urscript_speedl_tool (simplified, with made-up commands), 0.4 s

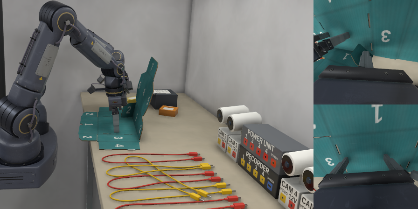R -131 451 1389, 9 100 1, -14 0 99, 108. L -105 422 1533, 25 87 -41, 10 40 91, 0. Base. Camera 466, 2 25 97, 100 -7 0

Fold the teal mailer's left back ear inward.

right: speedl(in_tool([-0.001, 0.000, 0.001, 0.00, 0.00, 0.00]), a=5)
right: rq_move(2)
left: speedl(in_tool([-0.038, -0.069, 0.071, 0.04, -0.01, 0.44]), a=5)
left: rq_move(254)
set_base([0.000, 0.000, 0.000])
